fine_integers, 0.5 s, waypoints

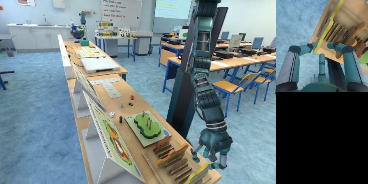R 589 222 943, -1 0 -100, -50 -86 0, 35, tips 0 -26 153, 23 13 152, -22 13 153. Base. Camera 1022 147 1407, -76 -43 -49, -53 85 7
58920,22218,94253,30310,-8210,-167,3486,0,-2579,15265,2254,1301,15237,-2198,1269,15263,0,0,0

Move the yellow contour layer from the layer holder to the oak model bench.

58952,22626,93658,30340,-8033,-88,3426,0,-2427,15268,2174,1255,15242,-2067,1172,15269,4,2,-2
